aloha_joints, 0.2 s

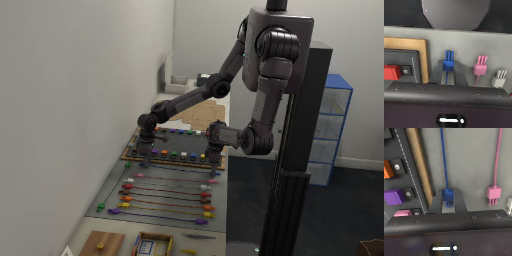R joints 24 0 -22 47 -24 -67 50, 516 -102 12, 0 -1 -100, 13 99 0, 21. L joints 5 9 -69 81 -27 -73 88, 211 -65 13, 0 0 -100, 12 99 0, 21. Torso joints 935. Base. Camera 333 1305 852, -1 -91 -42, -100 -2 6
[0.090, 0.154, -1.200, 1.414, -0.475, -1.271, 1.539, 0.19, 0.427, 0.006, -0.389, 0.812, -0.414, -1.175, 0.866, 0.19, 0.935, 0.000, 0.000, 0.000]

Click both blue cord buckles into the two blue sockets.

[0.090, 0.154, -1.199, 1.414, -0.476, -1.272, 1.539, 0.00, 0.432, 0.003, -0.391, 0.804, -0.411, -1.172, 0.865, 0.00, 0.935, 0.000, 0.000, 0.000]
